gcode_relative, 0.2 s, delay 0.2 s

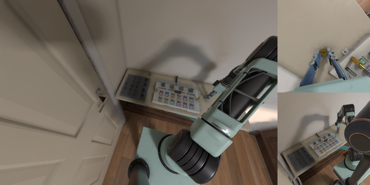R 526 -297 27, 0 0 -100, -84 54 0, 26. Base. Camera -13 155 702, 52 15 -84, 28 -96 0

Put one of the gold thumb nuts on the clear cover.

G91 G1 X-0.1 Y0.3 Z6.8 A0.0 B0.0 C0.5 S20.9
